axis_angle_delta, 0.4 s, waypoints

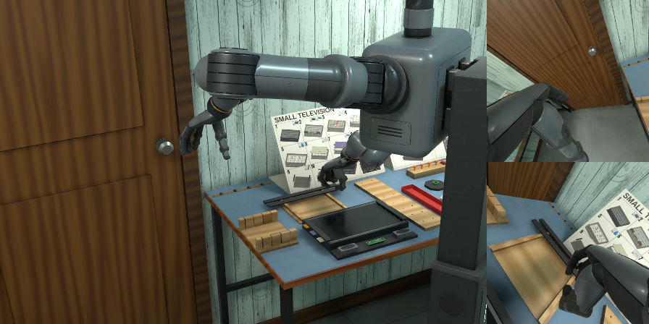R 441 -343 69, -2 -1 -100, 98 -21 -2, 9, tips 17 28 108, 25 64 109, 6 44 75, -13 40 67. L 529 199 386, 0 1 -100, -100 0 0, 96, tips 17 13 122, 29 -106 123, 6 -107 125, -18 -107 121. Base. Camera -432 1309 968, 56 -73 -39, -81 -59 -5

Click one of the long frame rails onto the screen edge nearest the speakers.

right position: 9.0 0.4 -1.7; rotation: 0.01 -0.08 -1.00 25.0; gripper: 0.9; thumb: 0.0 0.0 0.0; index: 0.1 0.1 0.0; middle: 0.0 0.0 0.0; ring: 0.0 0.0 0.0
left position: 0.0 0.0 -0.1; rotation: -0.38 0.90 -0.21 0.1
base: 0.0 0.0 0.0
